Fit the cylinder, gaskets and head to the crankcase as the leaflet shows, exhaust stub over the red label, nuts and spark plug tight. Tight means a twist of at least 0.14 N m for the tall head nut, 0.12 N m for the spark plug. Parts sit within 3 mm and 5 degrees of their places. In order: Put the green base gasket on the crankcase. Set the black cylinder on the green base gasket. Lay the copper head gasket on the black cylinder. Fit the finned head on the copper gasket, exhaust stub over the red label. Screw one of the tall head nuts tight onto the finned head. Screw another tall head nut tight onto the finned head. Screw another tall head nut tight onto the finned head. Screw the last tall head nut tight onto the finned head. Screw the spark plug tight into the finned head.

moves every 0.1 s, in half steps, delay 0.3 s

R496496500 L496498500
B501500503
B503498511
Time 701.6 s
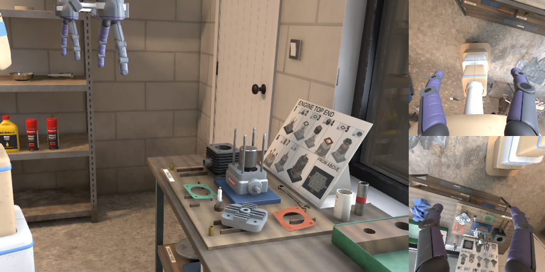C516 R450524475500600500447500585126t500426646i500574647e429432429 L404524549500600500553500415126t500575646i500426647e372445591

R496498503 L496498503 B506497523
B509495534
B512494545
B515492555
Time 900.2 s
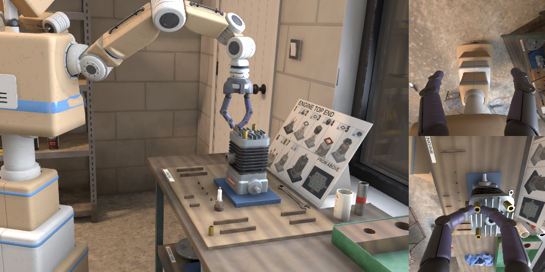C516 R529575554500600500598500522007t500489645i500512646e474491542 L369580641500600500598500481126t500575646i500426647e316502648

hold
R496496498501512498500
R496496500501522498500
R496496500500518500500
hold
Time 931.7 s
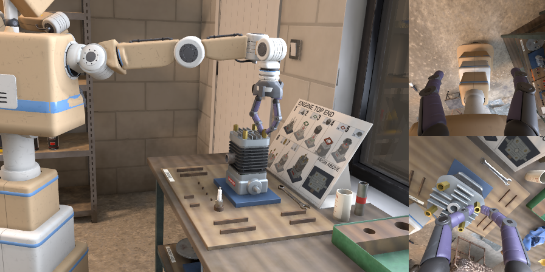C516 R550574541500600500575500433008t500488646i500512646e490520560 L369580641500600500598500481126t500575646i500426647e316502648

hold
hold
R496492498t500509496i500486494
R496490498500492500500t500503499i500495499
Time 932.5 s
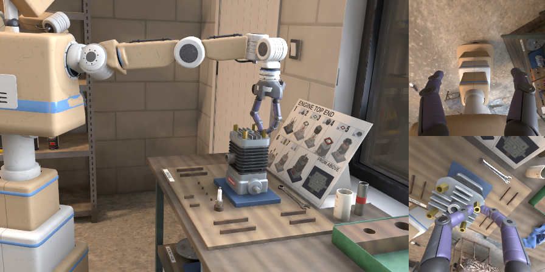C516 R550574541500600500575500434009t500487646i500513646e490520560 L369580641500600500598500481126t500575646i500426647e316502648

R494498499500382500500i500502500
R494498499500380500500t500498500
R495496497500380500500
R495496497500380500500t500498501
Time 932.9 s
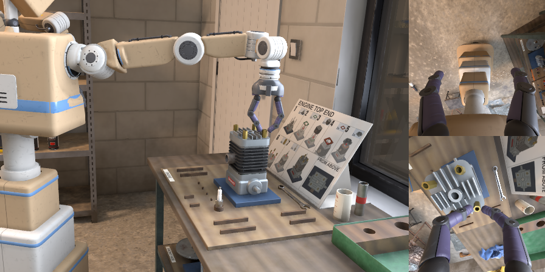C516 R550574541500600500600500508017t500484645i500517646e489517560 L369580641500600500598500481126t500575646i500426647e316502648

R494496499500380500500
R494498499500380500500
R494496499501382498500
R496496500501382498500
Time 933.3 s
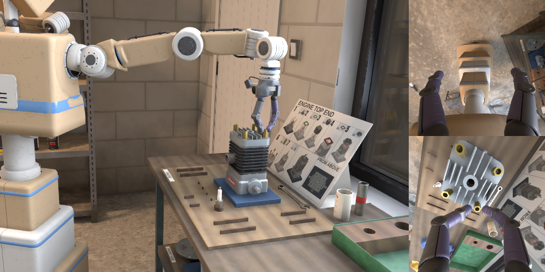C516 R550574541500600500559500581019t500482646i500518646e488512558 L369580641500600500598500481126t500575646i500426647e316502648

R496496498501380498500
R496498498498378499500
R496496498498380499500
R494496499500380500500
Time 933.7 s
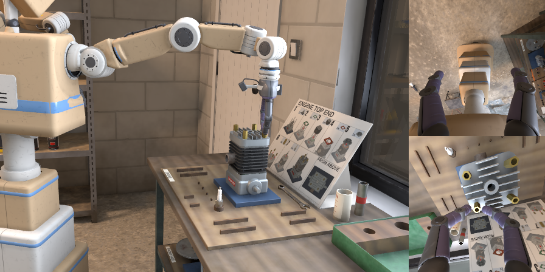C516 R550574541500600500479500598020t500481646i500518646e486505555 L369580641500600500598500481126t500575646i500426647e316502648

R495496497501380498500
R496496498501382498500
R496496498501380498500
R496498498500388500500
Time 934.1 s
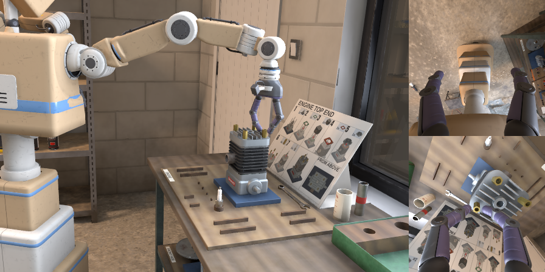C516 R550574541500600500418500557020t500481646i500518646e484502554 L369580641500600500598500481126t500575646i500426647e316502648

R496498498500426500500
hold
hold
hold
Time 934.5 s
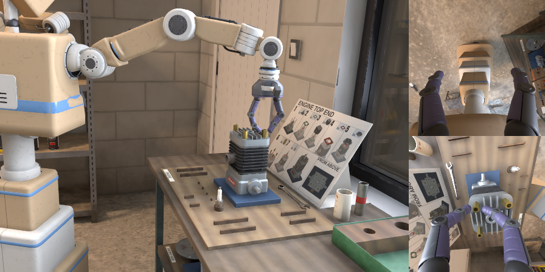C516 R550574541500600500403500477020t500481646i500518646e483501553 L369580641500600500598500481126t500575646i500426647e316502648

hold
hold
R498496499
hold
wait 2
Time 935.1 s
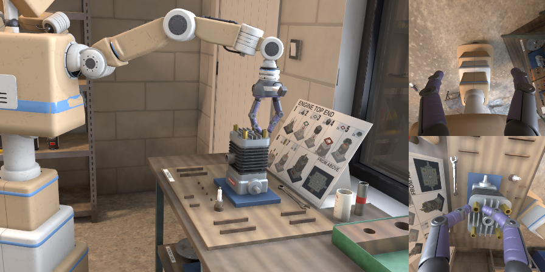C516 R550574541500600500406500466020t500481646i500518646e483501553 L369580641500600500598500481126t500575646i500426647e316502648

R496500498t500506500i500496501
R496502498
Rt500506500i500495500
R496498500500506500500i500494500
R496498500500546500500t500501499i500494499
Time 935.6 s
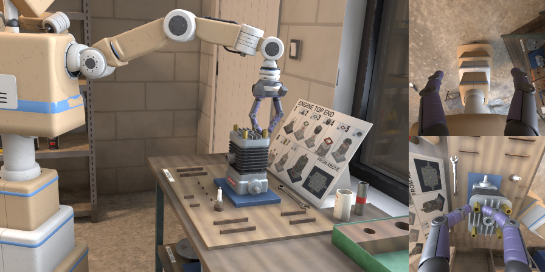C516 R550574541500600500406500466016t500484646i500516647e484502553 L369580641500600500598500481126t500575646i500426647e316502648

R495498497500588500500t500505498i500494498
R496498498501612498500t500510496i500488494
R496498498500616500500t500515494i500482491
R496496500500618500500i500481491
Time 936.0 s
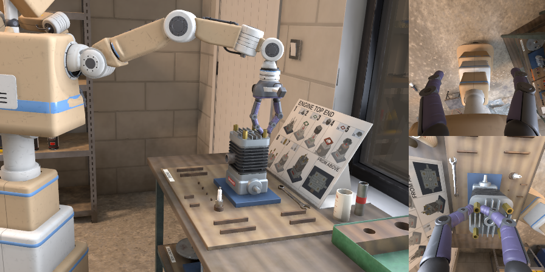C516 R550574541500600500403500478010t500486647i500513648e484502553 L369580641500600500598500481126t500575646i500426647e316502648

R496496500500618500500t500514494i500480491
R496496500500616500500
R496496500500616500500
R496496500500618500500
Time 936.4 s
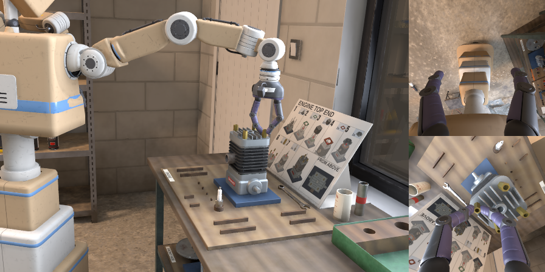C516 R550575541500600500417500555008t500488646i500512647e484503554 L369580641500600500598500481126t500575646i500426647e316502648

R496496498500616500500
R496496498500616500500
R496496498500616500500
R496496498500616500500
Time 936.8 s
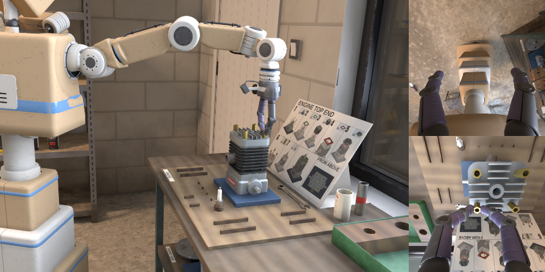C516 R550574541500600500485500599007t500488646i500512647e486507556 L369580641500600500598500481126t500575646i500426647e316502648

R496496498500616500500
R496496498500616500500
R496496498500616500500
R496496498500616500500
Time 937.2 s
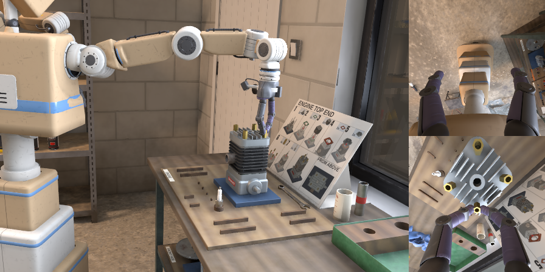C516 R550575541500600500564500577007t500488646i500512647e489514559 L369580641500600500598500481126t500575646i500426647e316502648

R496496498500616500500
R495496497500614500500
R495496497498608499500
R496496498498570499500
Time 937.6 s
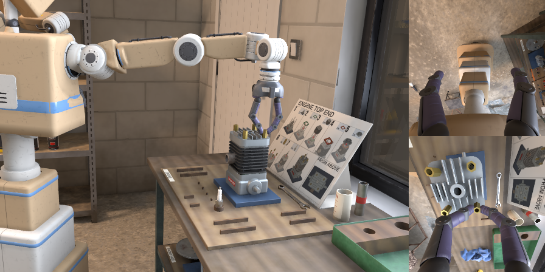C516 R550575542500600500600500505007t500488646i500512647e490519560 L369580641500600500598500481126t500575646i500426647e316502648

hold
R495496497501504498500
hold
hold
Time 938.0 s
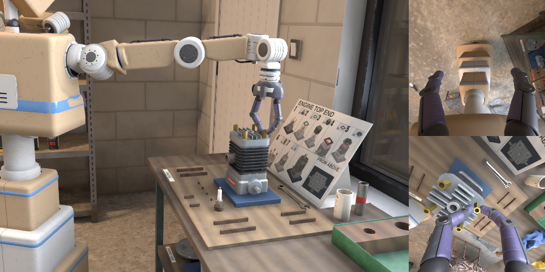C516 R550575542500600500579500439007t500488646i500512647e490521560 L369580641500600500598500481126t500575646i500426647e316502648

R495492497t500511496i500486494
R495490497500492500500t500504498i500495498
R495490497500450500500t500499500i500501500
R495490497500404500500t500497500i500503500
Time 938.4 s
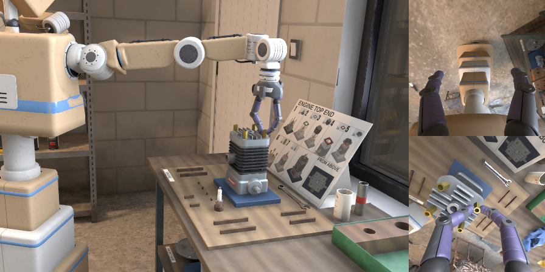C516 R550575542500600500578500437007t500488646i500512647e490521560 L369580641500600500598500481126t500575646i500426647e316502648

R494492499500380500500t500496500i500505500
R494496499500378500500t500495499i500506500e499496502
R494498499500374500500i500504500
R495498497500376500500t500499499i500502500
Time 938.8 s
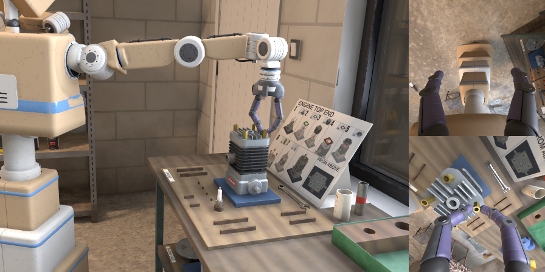C516 R550574541500600500594500466012t500485647i500514647e490519560 L369580641500600500598500481126t500575646i500426647e316502648

R494498499501374498500
R494496499501376498500t500501500
R494496499500378500500
R495496497498376499500
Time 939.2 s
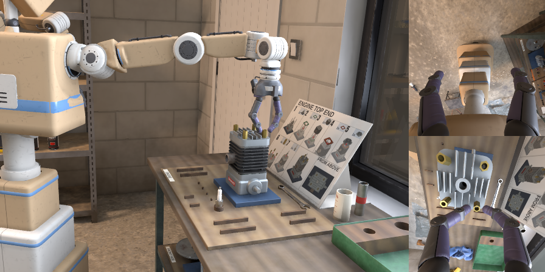C516 R550574541500600500580500560021t500481646i500519647e489515559 L369580641500600500598500481126t500575646i500426647e316502648

R496498500498376499500
R494496499500376500500
R494496499500376500500
R496496498501374498500
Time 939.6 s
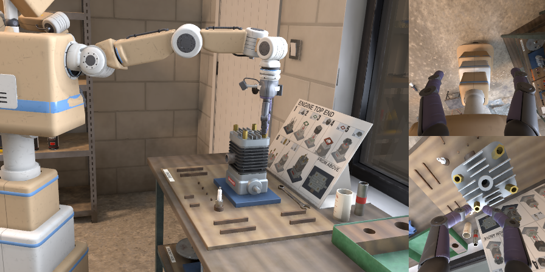C516 R550574541500600500516500599021t500481646i500519647e488511558 L369580641500600500598500481126t500575646i500426647e316502648

R496498498501374498500
R496496498500378500500
R496496498500378500500
R494496499500378500500
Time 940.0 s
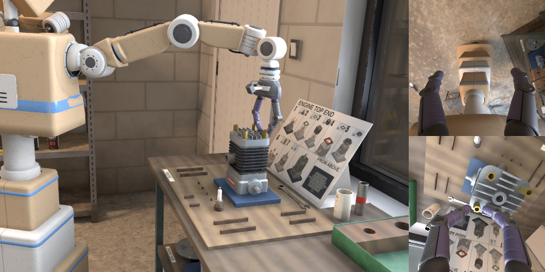C516 R550574541500600500426500567021t500481646i500519647e485503555 L369580641500600500598500481126t500575646i500426647e316502648

R496496498501376498500
R496496498501376498500
R496496498501376498500
R496498500500378500500
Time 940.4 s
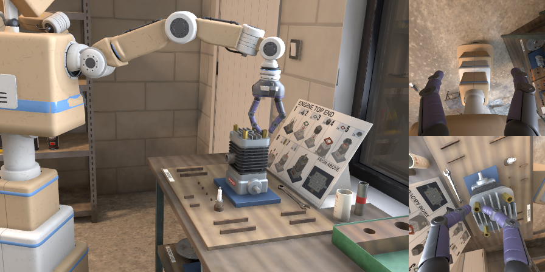C516 R550574541499600500401499485021t500481646i500519647e484501554 L369580641500600500598500481126t500575646i500426647e316502648

R496498500500376500500
R496496498502386501500
R496496498503426499500
hold
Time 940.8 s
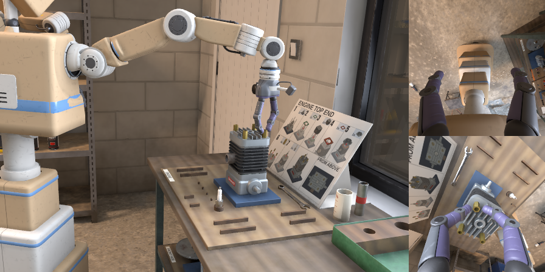C516 R550574541500600499440500420021t500481646i500519647e484502553 L369580641500600500598500481126t500575646i500426647e316502648

R496498500500496500500
R494498499500500500500
R496498500
hold
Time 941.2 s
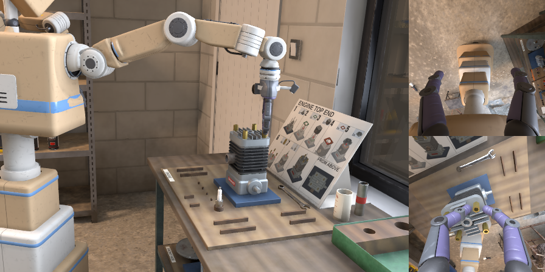C516 R550574541500600500490500400021t500481646i500519647e484504551 L369580641500600500598500481126t500575646i500426647e316502648

Rt500505500i500494500
R494500499
R494502499t500505500i500494500
R496502498t500505500i500494500
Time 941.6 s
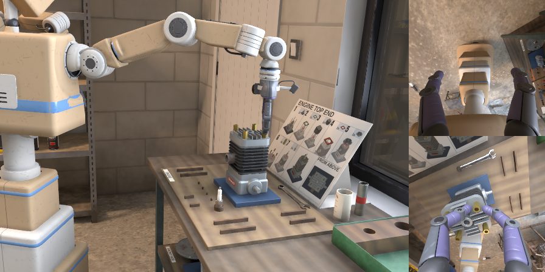C516 R550574541500600500490500400020t500481646i500518647e484504551 L369580641500600500598500481126t500575646i500426647e316502648

Rt500501500i500498500
R496498498t500511495i500483492
R496498498500506500500t500522488i500468480
R496498498500540500500t500530482i500459470
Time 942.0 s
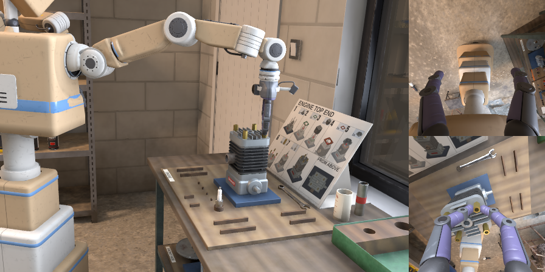C516 R550574541500600500490500400010t500486647i500513648e484504551 L369580641500600500598500481126t500575646i500426647e316502648

R496496498500578500500i500460472
R496496498500598500500
R496496498500602500500
R496494498500602500500
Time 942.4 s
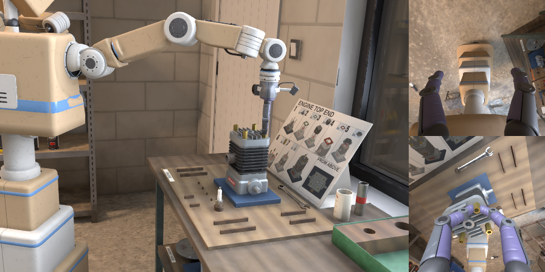C516 R550575541500600500473500404006t500488645i500511646e484504552 L369580641500600500598500481126t500575646i500426647e316502648

R496494498500604500500
R496496498498600499500
R496494498498600499500
R496494498500600500500
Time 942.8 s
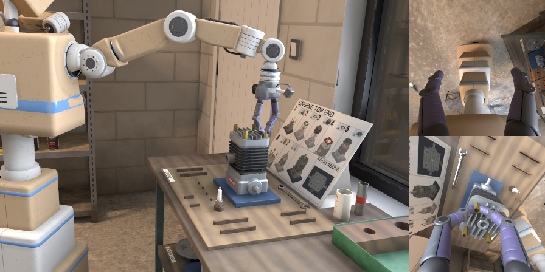C516 R550575541499600501416500446006t500488645i500511646e484502553 L369580641500600500598500481126t500575646i500426647e316502648

R496496498500602500500
R496494498500602500500
R496494498498596499500
R496494498498582499500
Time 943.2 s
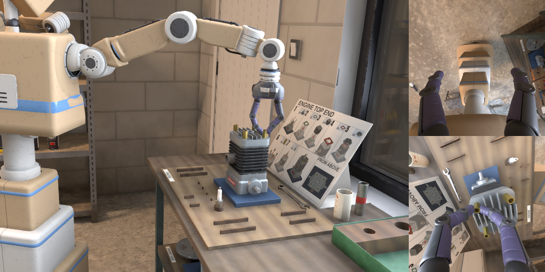C516 R550575541500600501401500515006t500489645i500511646e484502554 L369580641500600500598500481126t500575646i500426647e316501648

R495494497500566500500
R496494498500558500500
R496494498500554500500
R495494497500554500500
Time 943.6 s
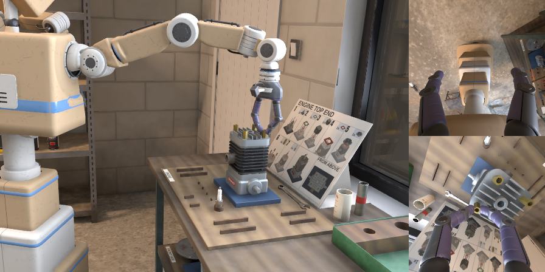C516 R550575541500600500434500575006t500489645i500511646e485505555 L369580641500600500598500481126t500575646i500426647e316501648

R495494497500554500500
R496494498500554500500
R496494498498554499500
R495494497498556499500
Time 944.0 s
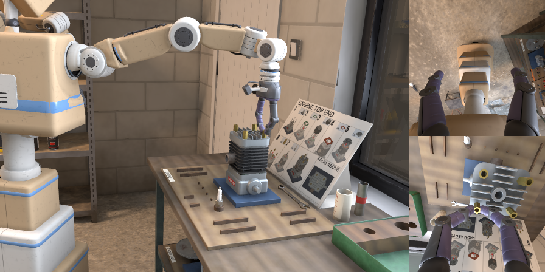C516 R550575541500600500464499593006t500489645i500511646e486507556 L369580641500600500598500481126t500575646i500426647e316501648

R495494497501556498500
R496494498501556498500
R495494497500554500500
R495494497500540500500
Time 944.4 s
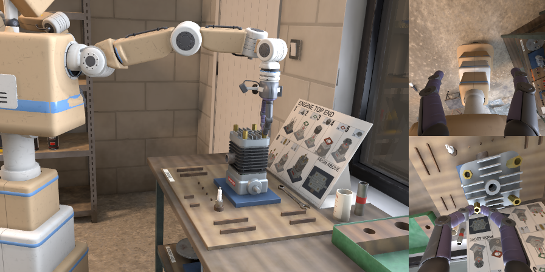C516 R550575541500600500507500600006t500488645i500511646e488511557 L369580641500600500598500481126t500575646i500426647e316501648

R496494498500526500500
R495494497500520500500
R495494497498520499500
R494498499500494500500
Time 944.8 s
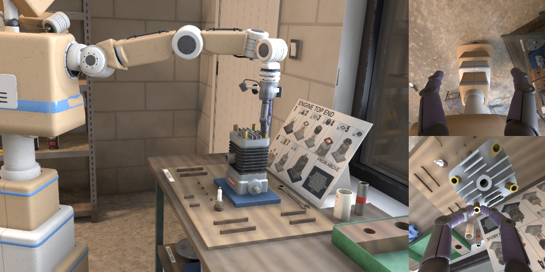C516 R550575541500600501534499594006t500488645i500511646e488513558 L369580641500600500598500481126t500575646i500426647e316501648

hold
hold
hold
hold
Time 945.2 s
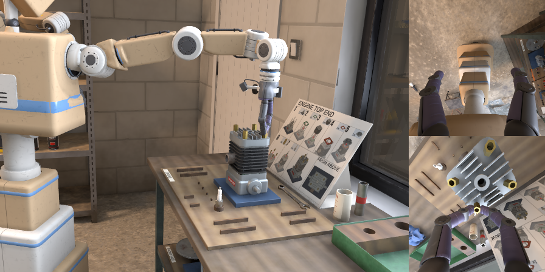C516 R550575541500600500538500593006t500488645i500511646e489513558 L369580641500600500598500481126t500575646i500426647e316501648

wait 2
R495496497501512498500
R495496497499522497500
R494496499498518499500
hold
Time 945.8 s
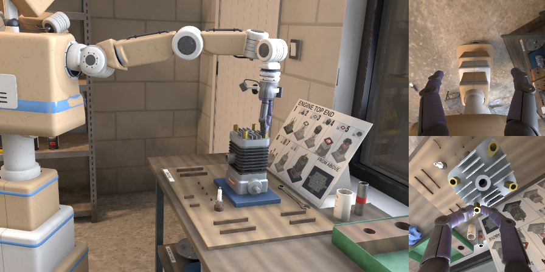C516 R550575541500600501537500593006t500488645i500511646e489513558 L369580641500600500598500481126t500575646i500426647e316502648

hold
hold
hold
hold
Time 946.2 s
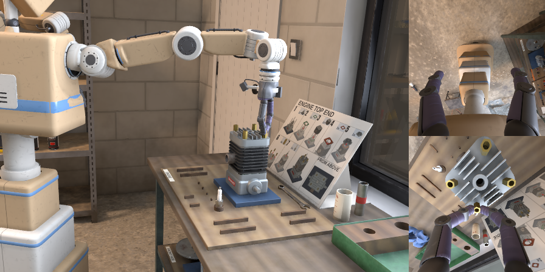C516 R550575541500600500546500589006t500488645i500511646e489513559 L369580641500600500598500481126t500575646i500426647e316501648

R492496498
hold
hold
hold
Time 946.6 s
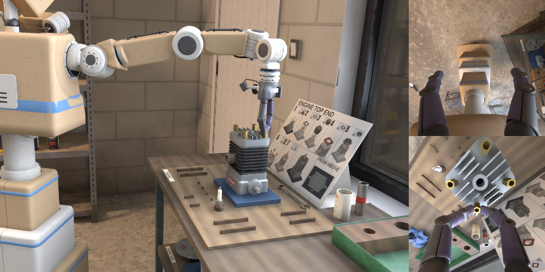C516 R550575541500600500546500589006t500489645i500511646e489513559 L369580641500600500598500481126t500575646i500426647e316502648

R494496499500510500500
R494496499500520500500
R492496498501524498500
R492496498501522498500
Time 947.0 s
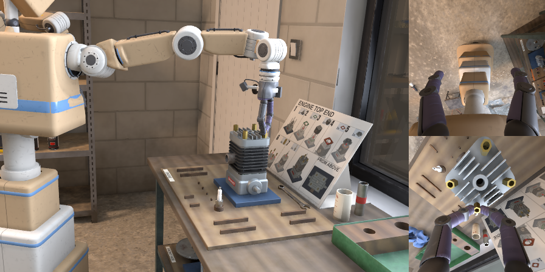C516 R550575541500600500546500589006t500488645i500511646e489513559 L369580641500600500598500481126t500575646i500426647e316501648

R494496499500516500500
hold
hold
hold
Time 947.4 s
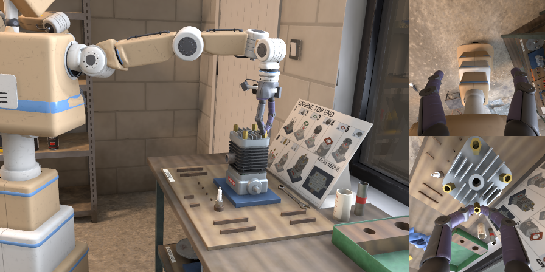C516 R550575541501600500559499580006t500488645i500511646e489514559 L369580641500600500598500481126t500575646i500426647e316502648

R492494498t500515493i500477489
Rt500501500i500499500
R494492499t500498500i500502500
R494488499500500500500t500496500i500503500
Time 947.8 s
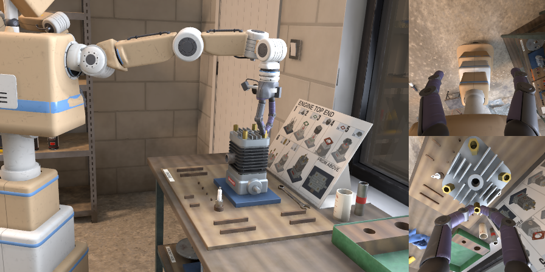C516 R550575541500600500560500580006t500488645i500511646e489514559 L369580641500600500598500481126t500575646i500426647e316502648

R492462498500492500500t500490499i500510499
R485436494500480500500t500486500i500514499
R456422485501450498500t500490501i500511500e472420489
R422430471500420500500i500505500e445382463
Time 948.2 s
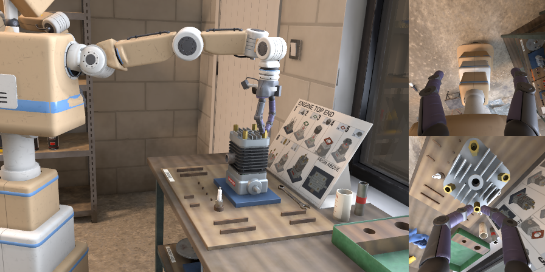C516 R550573541500600500560500580014t500485646i500515647e489514559 L369580641500600500598500481126t500575646i500426647e316502648

R399470451500404500500e425386417
R399520440499400502500t500501500e419426389
R413564434497398501500e434468388
R433588440497400501500
